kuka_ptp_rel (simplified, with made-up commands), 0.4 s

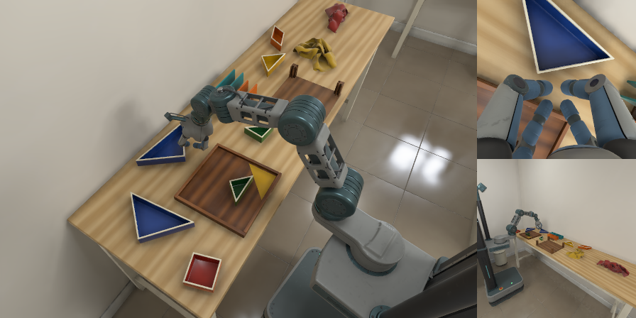R joints 1 -14 28 82 7 48 102, 747 86 109, 36 0 -93, -8 -100 -3, 23, tips 0 -21 158, 22 0 158, 0 21 158, -21 0 158. Torso joints 575. Base. Camera 163 541 963, 38 -47 -80, -76 -65 2

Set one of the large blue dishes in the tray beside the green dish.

PTP_REL {A1 -2.20, A2 2.13, A3 11.44, A4 -13.27, A5 4.66, A6 0.07, A7 -8.81}
GRIP(23.1)
